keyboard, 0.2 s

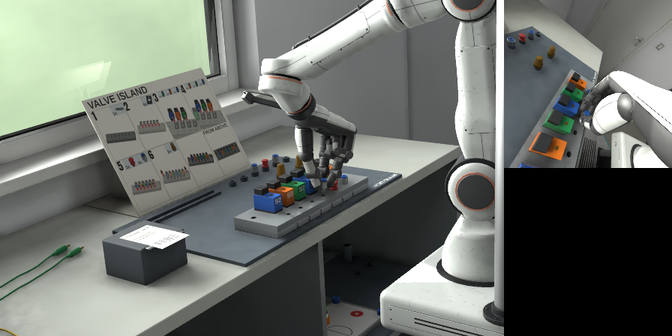R 113 580 1781, 1 100 0, 68 -1 73, 8, tips 21 49 176, 33 77 177, 9 80 177, -14 61 79, -31 60 72. Base. Camera 656, -2 29 96, 100 8 0

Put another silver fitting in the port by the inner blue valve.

> a2 f2 w1 l1 x8
